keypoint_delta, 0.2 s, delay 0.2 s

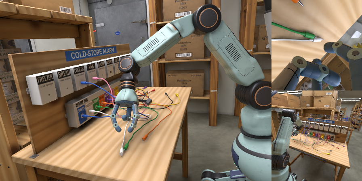R -63 301 598, -11 82 -57, -16 -58 -80, 33, tips 0 28 103, 19 12 146, -20 11 146. Base. Camera 371, -2 26 97, 100 8 0

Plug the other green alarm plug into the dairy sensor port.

R503539501496497496495502504t500500500i500500500m500500500 B500500500
